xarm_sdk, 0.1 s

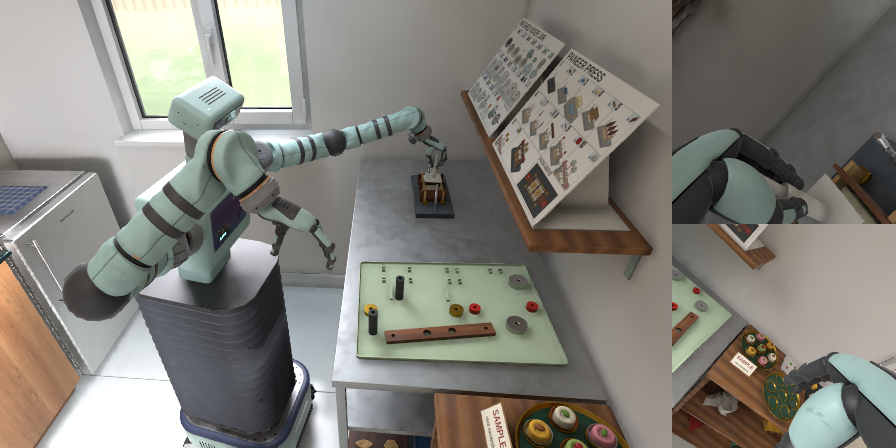R 456 -326 437, 0 0 -100, 100 0 0, 81, tips 13 -10 103, 18 89 104, 3 90 105. L 610 605 161, 0 -1 -100, -98 -20 1, 7, tips 13 -29 104, 20 -47 106, 5 -50 105. Base. Camera 682 -825 874, -26 78 -57, 96 28 -4
right.set_servo_cartesian([455.9, -325.6, 436.8, -179.8, 0.1, 90.0])
right.set_gripper_position(850)
right.move_thumb(12.6, -10.4, 103.3)
right.move_index(17.8, 89.0, 104.3)
right.move_middle(3.4, 89.6, 105.3)
left.set_servo_cartesian([610.2, 604.9, 160.9, 179.7, -0.3, -78.7])
left.set_gripper_position(71)
left.move_thumb(12.8, -29.2, 103.9)
left.move_index(20.4, -46.5, 105.6)
left.move_middle(4.7, -50.5, 105.0)
base.move(0.0, 0.0, 0.0)

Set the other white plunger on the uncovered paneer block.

right.set_servo_cartesian([455.6, -325.6, 437.0, -179.7, 0.1, 90.0])
left.set_servo_cartesian([611.1, 606.0, 140.2, 179.9, 0.2, -78.6])
left.set_gripper_position(0)
left.move_thumb(15.1, -45.6, 97.9)
left.move_index(17.9, -37.0, 101.6)
left.move_middle(4.7, -42.9, 101.5)
base.move(-0.2, 0.1, 0.0)
